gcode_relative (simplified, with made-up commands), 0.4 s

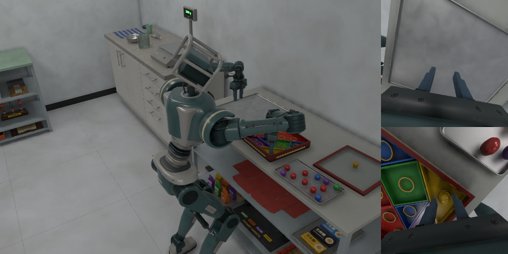R 409 -176 44, 1 -1 -100, -70 -72 0, 36. L 519 281 132, 1 0 -100, 98 20 1, 43. Base. Camera -672 -1299 1118, 40 76 -52, 87 -49 -5

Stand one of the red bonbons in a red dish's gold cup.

T1 G91 G1 X-1.2 Y-15.8 Z25.7
